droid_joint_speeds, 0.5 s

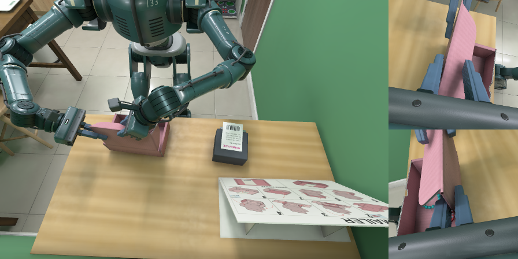R joints 77 43 -78 83 132 -56 -66, 538 -77 140, 4 87 -50, 100 -4 0, 7. L joints 85 28 -74 78 114 -69 -46, 536 3 187, -2 -71 -70, -100 3 0, 29. Torso joints 266. Base. Camera 793 226 670, -48 -1 -88, -3 100 1

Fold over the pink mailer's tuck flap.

[-0.01, 0.00, 0.00, 0.00, 0.00, 0.01, -0.01, 1.00, 0.00, 0.01, -0.02, 0.02, 0.01, 0.02, -0.01, 0.54, 0.007, 0.000, 0.000, 0.000]
